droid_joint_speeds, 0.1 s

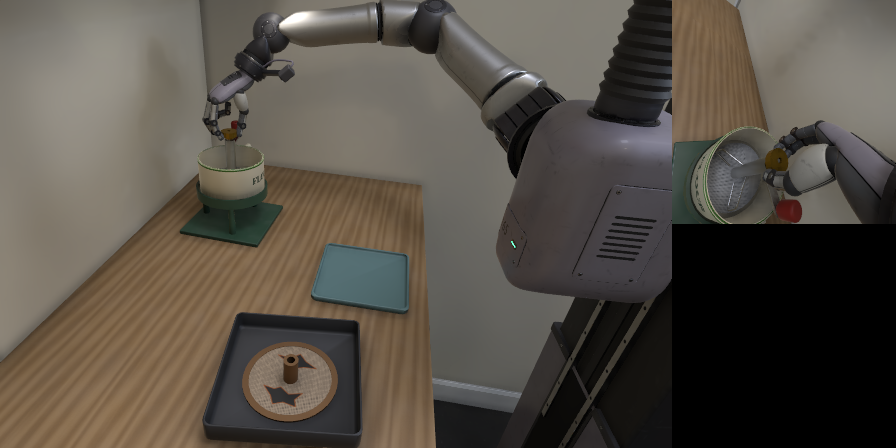R joints 132 52 35 73 -42 -49 -35, 587 -310 1063, -2 -2 -100, 85 53 -2, 23, tips 13 22 104, 20 58 105, 5 57 105, -8 34 52. Torso joints 797. Base. Camera 329 474 1359, 4 -85 -52, -99 -9 7

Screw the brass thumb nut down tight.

[0.53, -1.29, -1.35, 0.55, -0.37, 0.80, 2.93, 0.90, 0.000, 0.000, 0.000, 0.000, 0.000, 0.000, 0.000, 0.000, 0.000, 0.000, 0.000, -0.009, 0.000, 0.000, 0.000, 0.00]
